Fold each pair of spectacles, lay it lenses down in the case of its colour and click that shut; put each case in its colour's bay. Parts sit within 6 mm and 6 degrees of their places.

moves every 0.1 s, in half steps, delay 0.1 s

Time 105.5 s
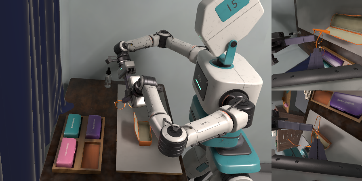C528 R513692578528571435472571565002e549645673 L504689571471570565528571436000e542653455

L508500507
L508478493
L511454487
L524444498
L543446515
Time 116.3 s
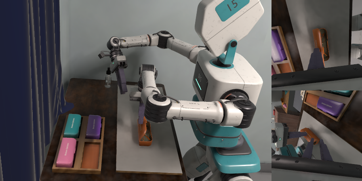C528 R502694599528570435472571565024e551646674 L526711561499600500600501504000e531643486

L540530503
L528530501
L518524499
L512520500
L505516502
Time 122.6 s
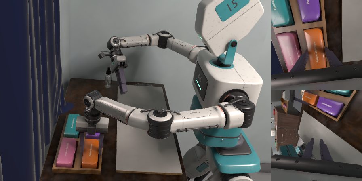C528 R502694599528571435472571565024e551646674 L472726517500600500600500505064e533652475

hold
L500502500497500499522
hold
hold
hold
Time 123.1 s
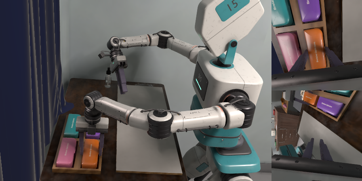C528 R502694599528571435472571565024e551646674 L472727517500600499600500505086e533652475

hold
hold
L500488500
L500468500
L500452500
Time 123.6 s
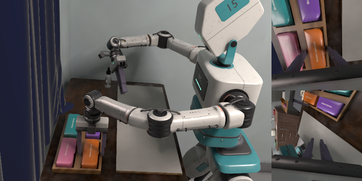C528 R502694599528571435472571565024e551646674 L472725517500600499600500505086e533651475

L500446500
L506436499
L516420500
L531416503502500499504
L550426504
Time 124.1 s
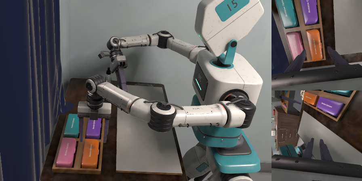C528 R502694599528570435472571565024e551646674 L475704518500600499600500505086e534641471

L558446502
L553466501
L537484500499500498500
L514496501
L503500501
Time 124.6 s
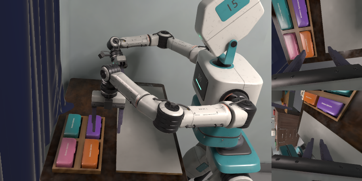C528 R502694599528570435472571565024e551646674 L487695518499600499600501505090e538637464

hold
hold
hold
hold
hold
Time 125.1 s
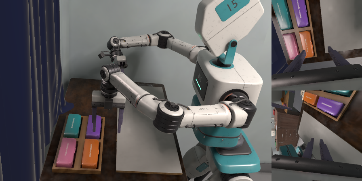C528 R502694599528571435472571565024e551646674 L487695518500600499600500505090e538637464

hold
hold
hold
hold
hold
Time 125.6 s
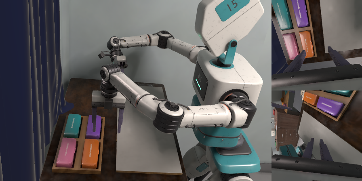C528 R502694599528571435472571565024e551646674 L487695518500600499600500505090e538637464

done
